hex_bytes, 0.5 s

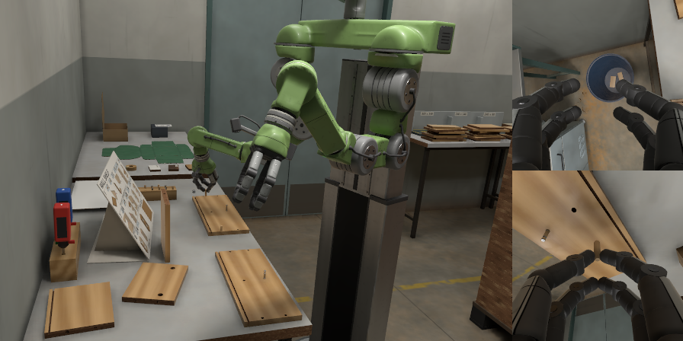R -171 591 1772, 12 92 38, -95 0 30, 4, tips 18 -10 147, 18 10 147, -18 7 146, -18 -7 146. L -1 291 809, -34 87 -36, -13 34 93, 40, tips 18 28 147, 18 -28 147, -18 -27 147, -18 28 147. Base. Camera 704, 2 28 96, 100 -6 0

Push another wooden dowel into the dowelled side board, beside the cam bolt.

87B77D8687EE7E87BBFFF8008008008008008008008008008008008007FC7FF7FD8067FB805AFB8008008008008008008008008008008008008007FB800
